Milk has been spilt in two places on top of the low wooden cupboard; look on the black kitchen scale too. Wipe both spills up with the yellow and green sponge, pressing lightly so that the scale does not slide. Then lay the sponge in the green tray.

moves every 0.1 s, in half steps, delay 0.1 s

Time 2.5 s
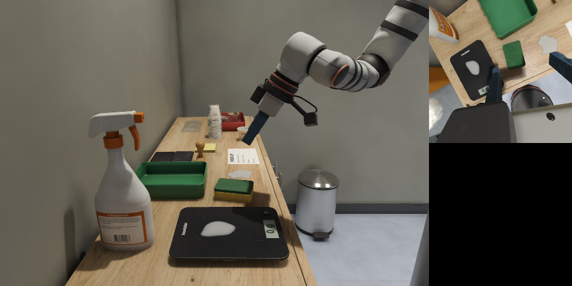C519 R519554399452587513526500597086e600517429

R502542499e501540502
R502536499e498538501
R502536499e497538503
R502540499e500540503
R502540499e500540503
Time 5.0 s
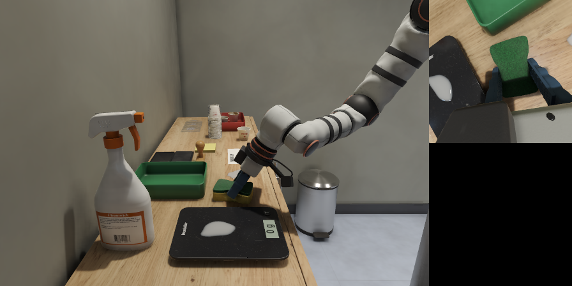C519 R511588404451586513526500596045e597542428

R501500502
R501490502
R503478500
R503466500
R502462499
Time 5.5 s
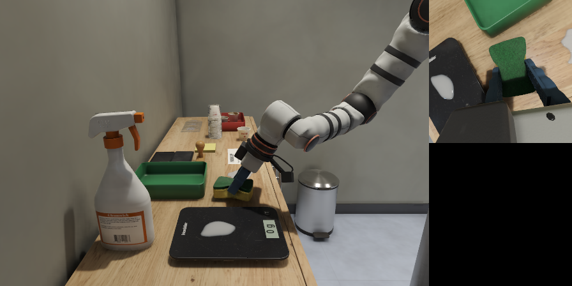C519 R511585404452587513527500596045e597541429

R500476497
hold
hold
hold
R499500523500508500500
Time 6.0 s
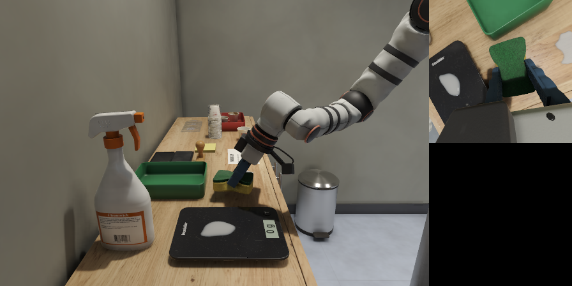C519 R511581404452587513526500596045e595540431

R496502546500518500500
R493506565500526500500
R492510576500532500500
R492516579500532500500
R495524573502530499500
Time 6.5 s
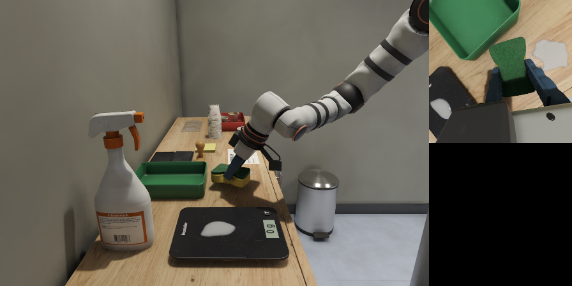C519 R509583420456587523547501588045e593535438

R499526557503524500500
R502524538501516502500
R505514527
R508504525502502499500
R517502525
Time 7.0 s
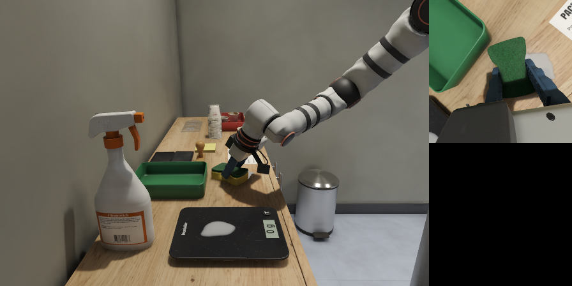C519 R508589432460586530560500580045e592533442

R528502523
R538502522
R542502524
R541500523
R537500518
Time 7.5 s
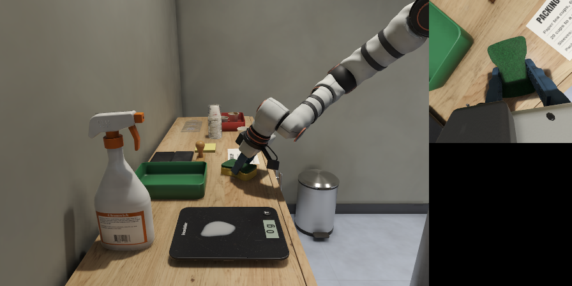C519 R517589439460586531561500580045e595525454

R531502508
R524502495
R512502484
R496500474
R475500469
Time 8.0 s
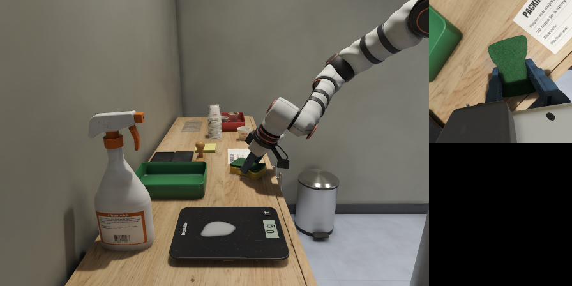C519 R522589440460586531561500580045e595517461

R460500466
R453502464
R451502466
R459500477
R468500491
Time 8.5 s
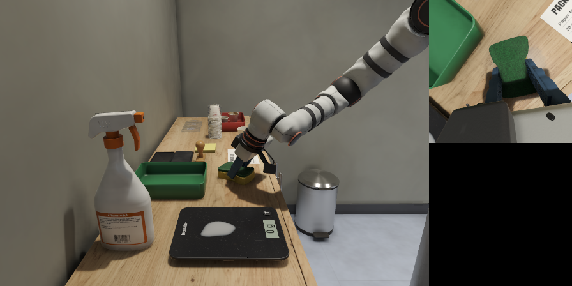C519 R511589432461587531561499580045e594532445

R482500497
hold
hold
hold
R500478497
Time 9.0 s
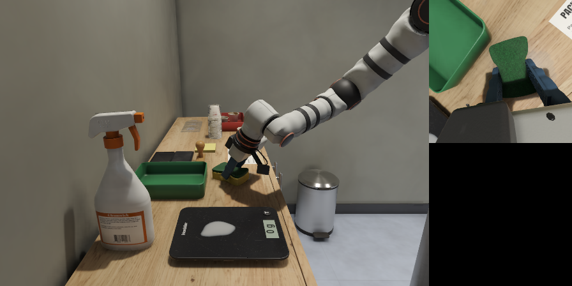C519 R508589431461587531561499580045e592533441

R498454494498498501500
R497438479500492500500
R497432457500484500500
R493454429500476500500
R489482409500470500500
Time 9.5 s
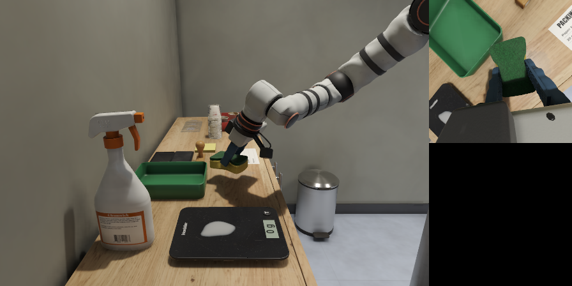C519 R507576425458586527554500584045e589529445

R487496397500466500500
R488498396500466500500
R490498397498466501500
R490498397498466501500
R490498397500466503500
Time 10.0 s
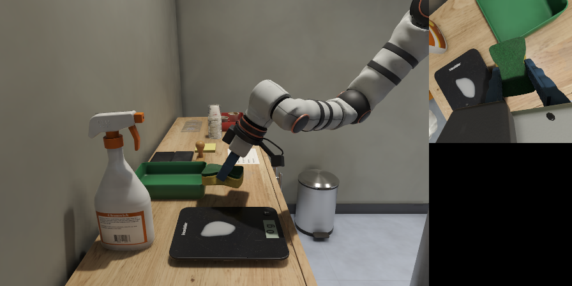C519 R504575397452587512524500597045e589539423

R491502399500468503500
R493520410500470500500
R495536425500474500500
R497542454498484501500
R500540482
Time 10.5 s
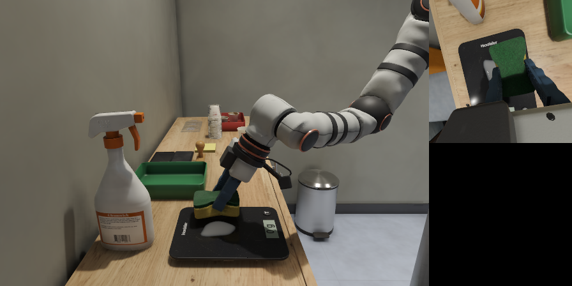C519 R501580373451587499496499600045e589539403

R495524491
R491506487
R493504474
R497502463
R503502455
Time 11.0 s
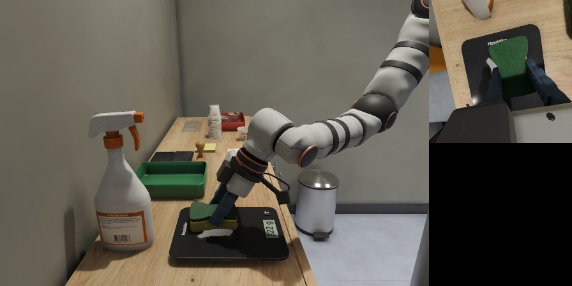C519 R500584368450587498495499600045e588537398

R504502454
R504502454
R506502458
R512500471
R518500484
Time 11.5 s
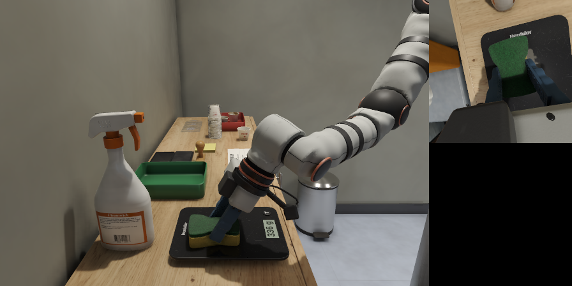C519 R500584356450587498495499600045e588533388

R520502501
R520502520
R513502539
R504502553
R497502561
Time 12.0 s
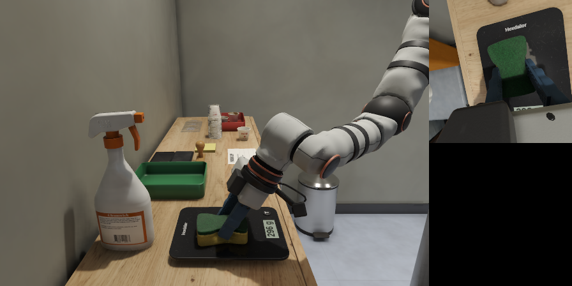C519 R504584360450586498495500600045e591537391

R497502561
R493502546
R489502530
R490502516
hold
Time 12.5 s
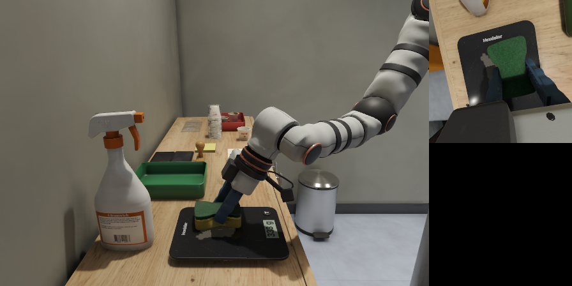C519 R502584371450587497495500600045e590539401

hold
hold
R498478507
R495456515501500502500
R482442537501502504500
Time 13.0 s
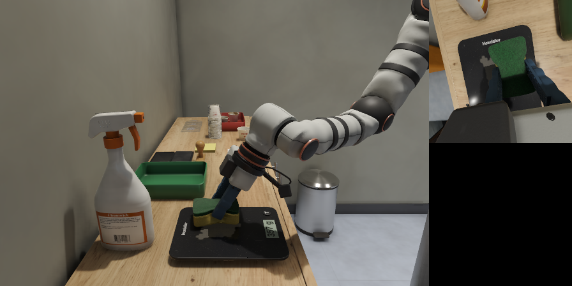C519 R501581373450587498495500600045e590539402

R471442558500504506500
R462460575500504506500
R455482585499504508500
R452494588501504510500
R455496588501506510500
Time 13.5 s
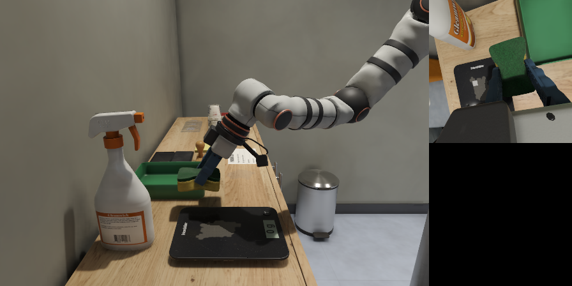C519 R490572391445583499499500600045e584536415

R455500588501506510500
R458510585501506507500
R467534569501504507500
R477556547
R490556522501502504500
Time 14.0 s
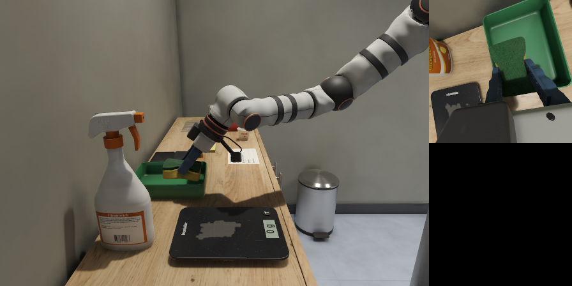C519 R478579414439579501502500600045e578530423

R501542504
R504530499501502502500
R504522499
R503512500
hold
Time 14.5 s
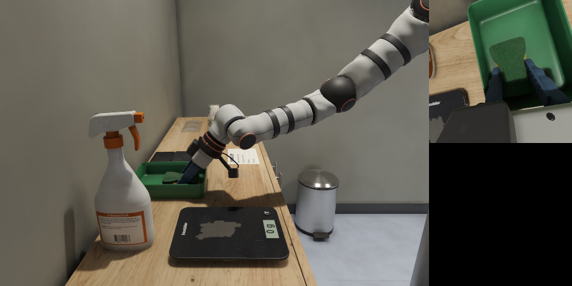C519 R477587415438579502503500600045e578530419

R504502499
hold
R504500499500500500529
hold
hold
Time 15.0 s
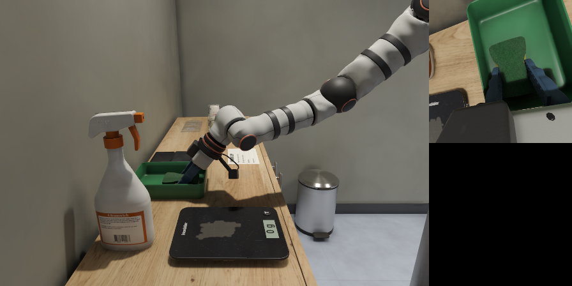C519 R477587415438579502503500600045e578530419

hold
hold
R502498499
R502496499
R503490495
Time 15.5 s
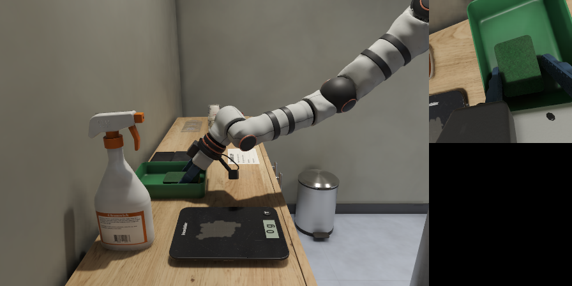C519 R477587415438579502503500600074e578530419

R503480492
R505466496
R510450499500500500522
R521432500
R534418499
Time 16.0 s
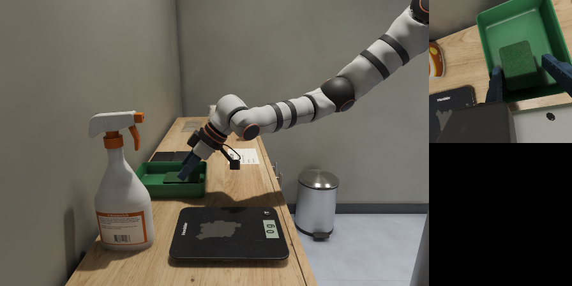C519 R479579414438579503504500600074e579530423

R552420499
R565430499
R561448497
R547466496
R524484495
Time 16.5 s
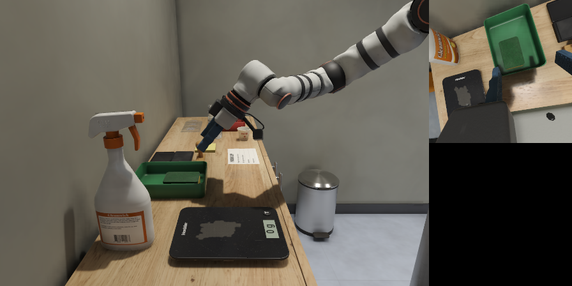C519 R493560414438578503504499600096e584522447

R509496495
hold
hold
hold
hold
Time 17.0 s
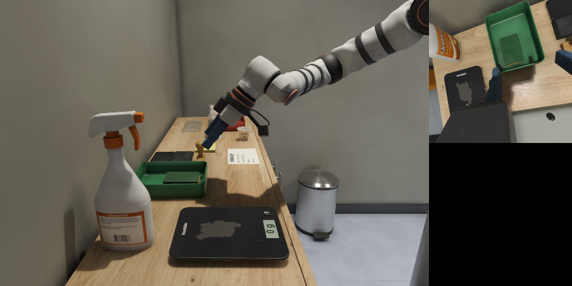C519 R495559413438579502504500600096e584517452

hold
R503498497
hold
R503498500
hold
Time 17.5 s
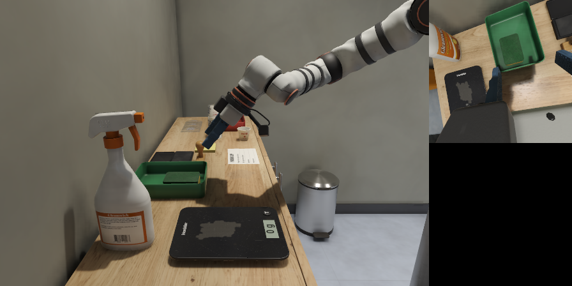C519 R495559413438579502504500600096e584517452

hold
hold
hold
hold
hold
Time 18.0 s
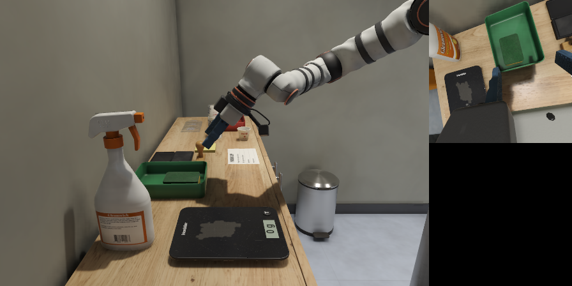C519 R495559413438579502504500600096e584516453

hold
hold
hold
hold
hold
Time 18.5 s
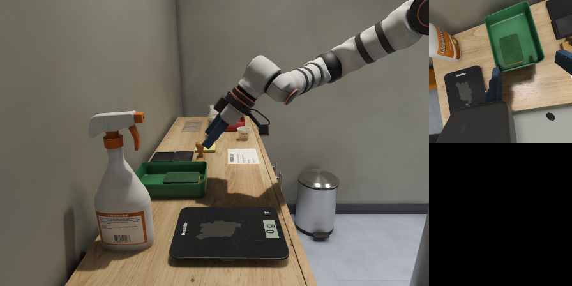C519 R495559413438579502504500600096e584516453

hold
hold
hold
hold
hold
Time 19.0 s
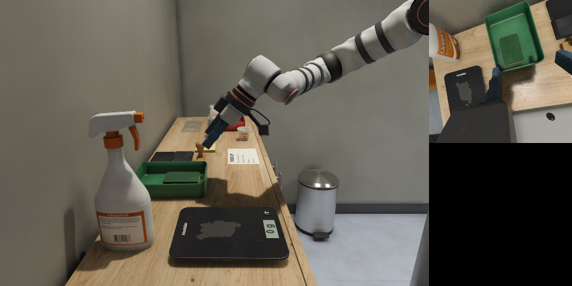C519 R495559413438579502504500600096e584516453

done
